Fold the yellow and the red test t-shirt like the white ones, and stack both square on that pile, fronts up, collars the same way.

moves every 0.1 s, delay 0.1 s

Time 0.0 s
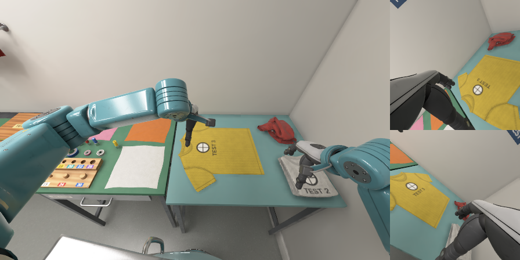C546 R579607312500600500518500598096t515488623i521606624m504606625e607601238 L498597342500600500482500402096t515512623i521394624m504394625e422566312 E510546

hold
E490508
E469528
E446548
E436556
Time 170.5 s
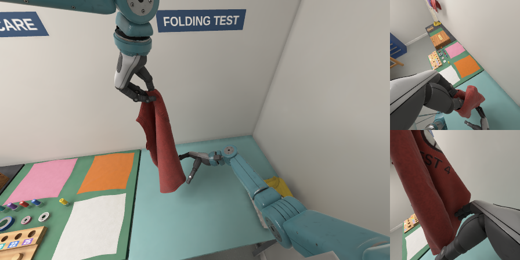C542 R486644340430547446439500579094t515492624i521601625m504601625e559609283 L470555343536587532588457518000t520461625i521448626m505461621e428496279 E490542

R493502494
R496501497
hold
hold
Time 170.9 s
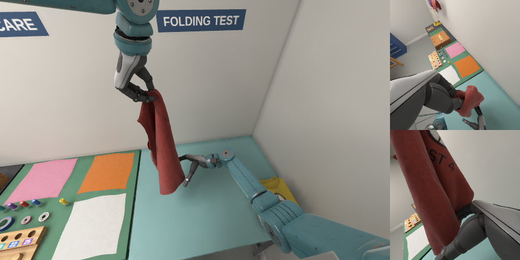C542 R483645338430547446439500579094t515492624i521601625m504601625e558610281 L470555343536587532588457518000t520461625i521448626m505461621e427496279 E490542

hold
hold
hold
hold
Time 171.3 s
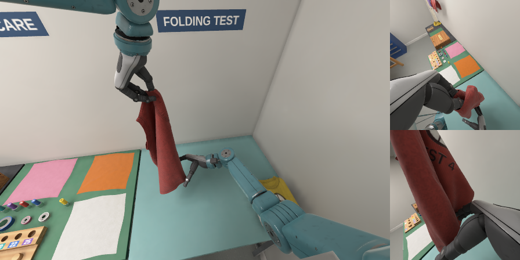C542 R483645338430547446439500579094t515492624i521601625m504601625e558610281 L470555343536587532588457518000t520461625i521448626m505461621e427496279 E490542

hold
hold
hold
hold
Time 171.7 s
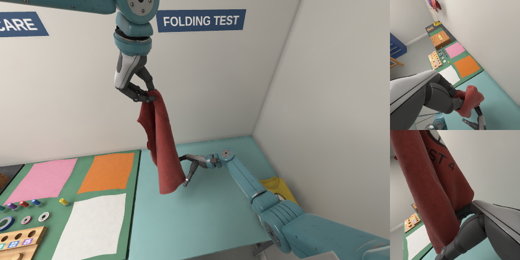C542 R483645338430547446439500579094t515492624i521601625m504601625e558610281 L470555343536587532588457518000t520461625i521448626m505461621e427496279 E490542

Rt500505500i500494500m500495500
hold
Rt500504500i500495500
Rt500504500i500495500m500495500
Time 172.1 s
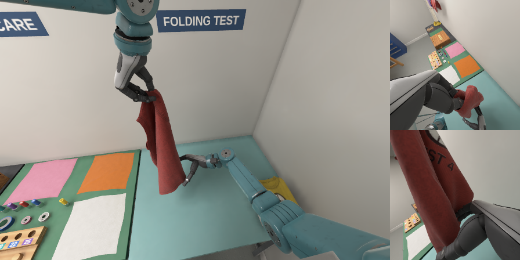C542 R483645338430547446439500579085t515497625i521595625m504597625e558610281 L470555343536587532588457518000t520461625i521448626m505461621e427496279 E490542

Rt500505500i500494500m500495500
Rm500495500
Rt500504500i500495500m500495500
Rt500504500i500494500m500495500
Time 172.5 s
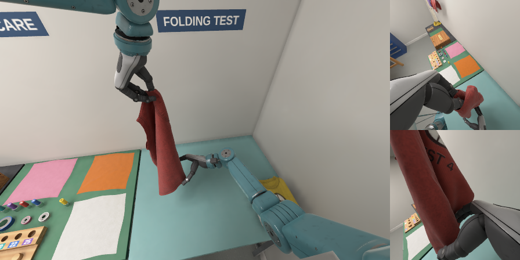C542 R483645338430547446439500579074t515502625i521590625m504591625e558610281 L470555343536587532588457518000t520461625i521448626m505461621e427496279 E490542

Rt500504500i500494500m500495500
Rt500504500i500495500m500495500
Rt500504500i500495500m500495500
Rt500504500i500495500m500495500
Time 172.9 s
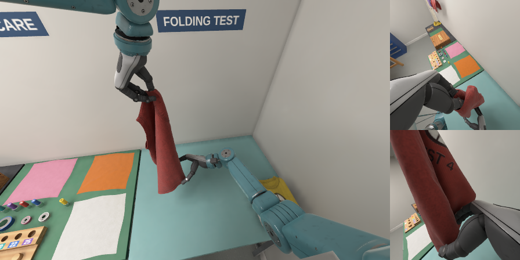C542 R483645338430547446439500579063t515506625i521583625m504585625e558610281 L470555343536587532588457518000t520461625i521448626m505461621e427496279 E490542

Rt500504500i500495500m500495500
Rt500504500i500495500m500495500
Rt500504500i500495500m500495500
Rt500504500i500495500m500495500
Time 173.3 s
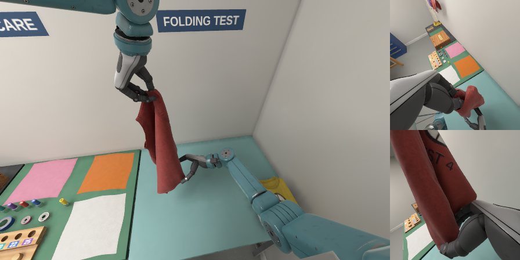C542 R483645338430547446439500579052t515511625i521577625m504579626e558610281 L470555343536587532588457518000t520461625i521448626m505461621e427496279 E490542

Rt500504500i500495500m500495500
Rt500505500i500495500m500495500
Rt500505500i500495500m500495500
Rt500505500i500495500m500495500
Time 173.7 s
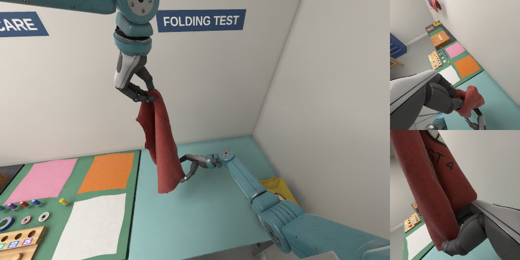C542 R483645338430547446439500579041t515516625i521570625m504573626e558610281 L470555343536587532588457518000t520461625i521448626m505461621e427496279 E490542

Rt500505500i500495500m500495500
Rt500505500i500495500m500495500
Rt500505500i500495500m500495500
Rt500505500i500495500m500494500
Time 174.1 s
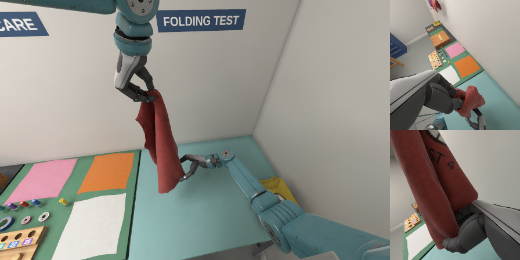C542 R483645338430547446439500579029t515521625i521564625m504567626e558610281 L470555343536587532588457518000t520461625i522448626m505461621e427496279 E490542

Rt500506500i500495500m500494500
Rt500506500i500495500m500494500
Rt500506500i500495500m500494500
Rt500506500i500495500m500494500
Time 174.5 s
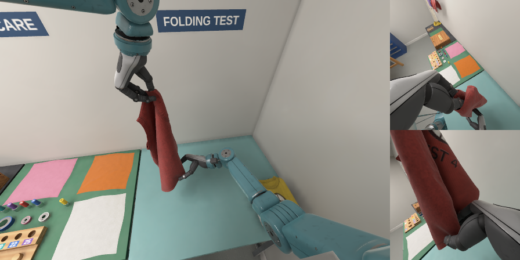C542 R483645338430547446439500579016t516528625i521558625m504560626e558610281 L470555343536587532588457518000t520461625i522448626m505461621e427496279 E490542

Rt500506500i500495500m500494500
Rt499506500i500494500m500494500
Rt499506500i500494500m500494500
Rt500506500i500494499m500494500
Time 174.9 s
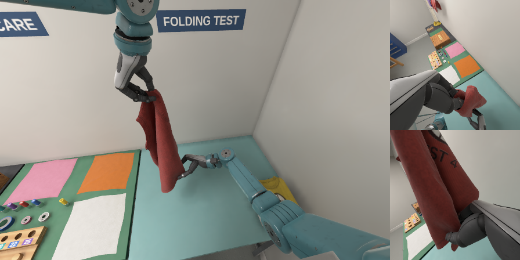C542 R483645338430547446439500579003t515535625i521553626m504552626e558610281 L470555343536587532588457518000t520461625i522448626m505461621e427496279 E490542

Rt500506499i500495498m500495499
Rt500508499
Rt502518494i499489495m500494496
Rt504531486i497480491m501489494
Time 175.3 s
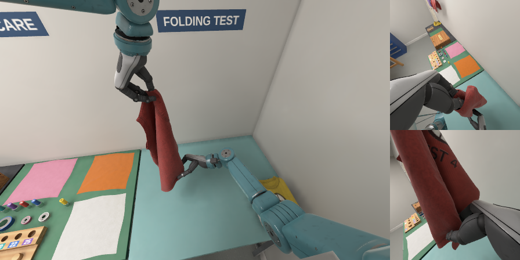C542 R483645338430547446439500579000t514536626i522550625m504549626e558610281 L470555343536587532588457518000t520461625i522448626m505461621e427496279 E490542

Rt506542477i496472485m502485491
Rt506540477
R501500500t507541477i495473484m502485491
hold
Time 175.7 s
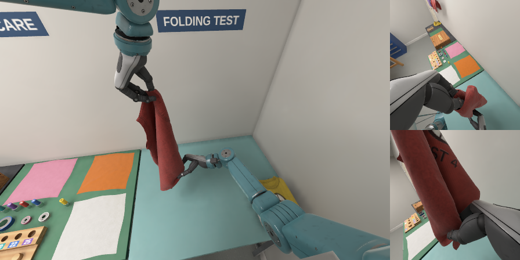C542 R483645338430547446439500579000t514538625i522549625m503548625e558610281 L470555343536587532588457518000t520461625i522448626m505461621e427496279 E490542

hold
hold
R501500499
hold
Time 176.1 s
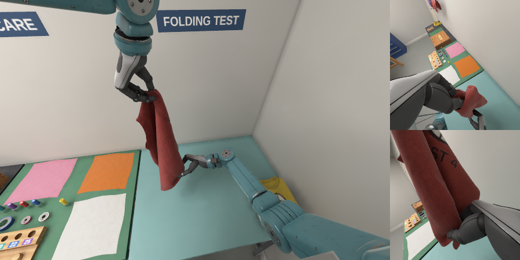C542 R484645338430547446439500579000t514539625i522549625m504548626e558610281 L470555343536587532588457518000t520461625i522448626m505461621e428496279 E490542

hold
hold
R501500500
hold
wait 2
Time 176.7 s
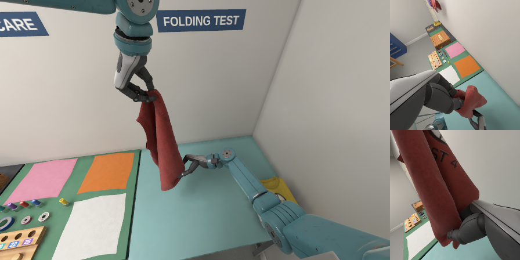C542 R484645338430547446439500579000t514539625i522549625m504548626e559610280 L470555343536587532588457518000t520461625i522448626m505461621e427496279 E490542

R501500500
hold
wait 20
R504498502501501499500 L497500502500499499500
R508496505502502499500 L494500503
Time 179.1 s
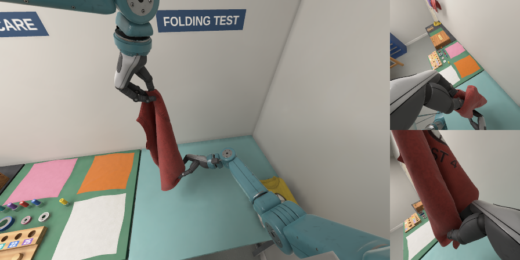C542 R484645338430547446439500579000t514539625i522549625m504548626e559610280 L470555343536587532588456518000t520461625i522448626m505461621e427496279 E490542

R513494509504503498500e516499501 L491500505501497498500
R516492512505504497500e522498502 L489500507502496498500
R518490514506505496500e521498501 L487501508503495497500
R520489515507505496500 L486501509503495497500
